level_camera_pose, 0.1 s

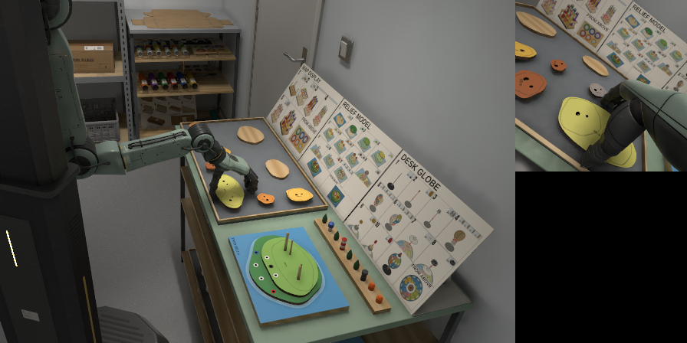R -17 870 1251, -3 100 6, 92 1 39, 110, tips 20 -9 148, 27 119 150, 5 119 150, -16 120 145. Base. Camera 904, 5 54 84, 100 -8 0
R496717563497600506592501539110t500500500i500500500m500500500r500500500 B500500500

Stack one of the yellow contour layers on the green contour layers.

R496718563497600507592500539101t500507501i500496500m500496500r499496500
